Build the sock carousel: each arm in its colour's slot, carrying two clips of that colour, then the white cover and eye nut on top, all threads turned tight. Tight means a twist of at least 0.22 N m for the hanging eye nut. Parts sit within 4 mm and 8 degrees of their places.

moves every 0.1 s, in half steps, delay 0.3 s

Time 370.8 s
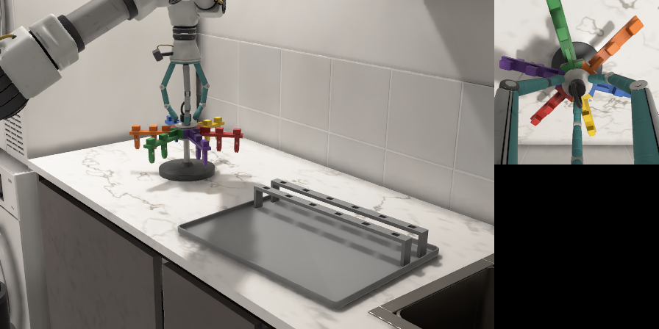C517 R467606686500600500484500599046t500471699i526514699m475515699e465512599

R496474500t500496500i503502500m497501500
R497452501t500495500i503502500m496502500
R496430500t500497500
R496406498t500497500i503502500m497502500
R493390492
R484386477m498501500
R474390463
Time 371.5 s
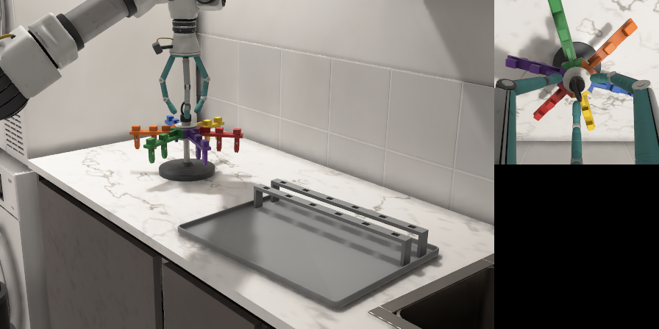C517 R467598686500600500484500599055t500466699i529516699m471517699e463508598

R463410444
R457430437
R460454441
R467472453
R478486472
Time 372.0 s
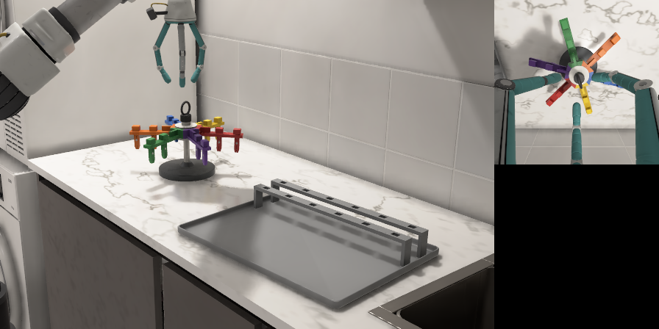C517 R463578680500600500484500599059t500464699i531518699m469518699e461499588

hold
hold
hold
R497498501
hold
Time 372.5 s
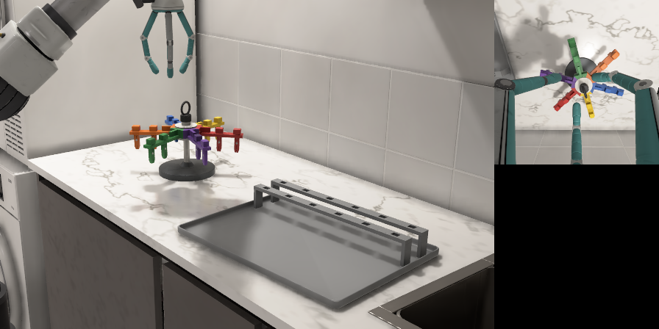C517 R458573672500600500484500599059t500464699i531518699m469518699e460496583

hold
hold
hold
hold
hold
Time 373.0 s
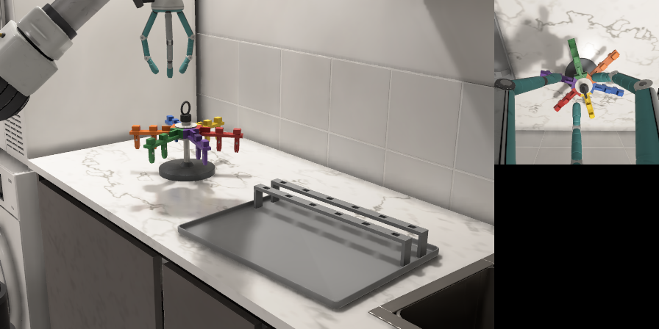C517 R458573672500600500484500599059t500464699i531518699m469518699e460496583

hold
hold
hold
hold
hold
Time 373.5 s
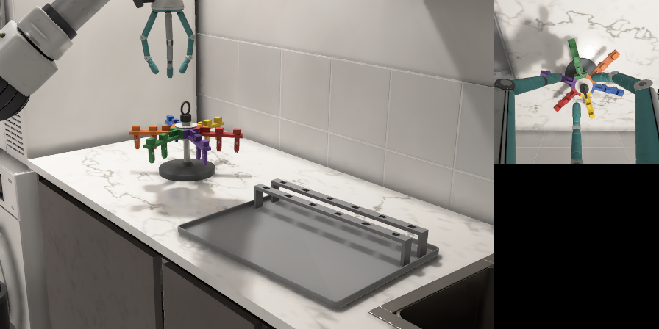C517 R458573672500600500484500599059t500464699i531518699m469518699e460496583

done
